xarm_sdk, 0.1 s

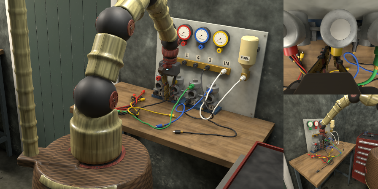R 698 -155 47, 4 -2 -100, -32 -95 0, 13. Base. Camera -915 -298 746, 91 15 -39, 18 -98 3
arm.set_servo_cartesian([698.0, -154.9, 46.9, 179.8, -2.6, -19.0])
arm.set_gripper_position(83)
base.move(0.0, 0.0, 0.0)

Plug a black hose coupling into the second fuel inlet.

arm.set_servo_cartesian([696.3, -154.2, 45.4, 180.1, -2.5, -19.1])
arm.set_gripper_position(0)
